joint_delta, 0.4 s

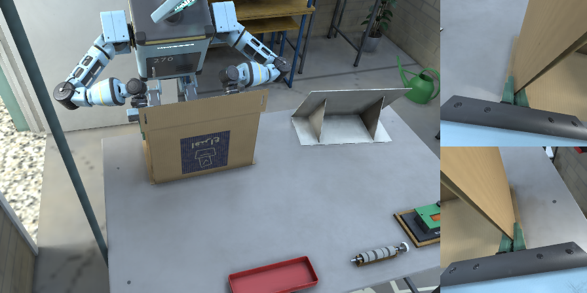R joints 82 49 -61 135 -157 90 69, 519 -198 68, 74 1 -67, 2 -100 0, 3. L joints 80 48 -59 136 -158 92 70, 513 202 66, 73 1 -68, 2 -100 0, 3. Torso joints 312. Base. Camera 1626 -221 1108, -67 21 -71, 27 96 3

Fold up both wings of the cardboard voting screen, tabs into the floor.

R495496496486508495496497 L495497496486507494496497 B500500500
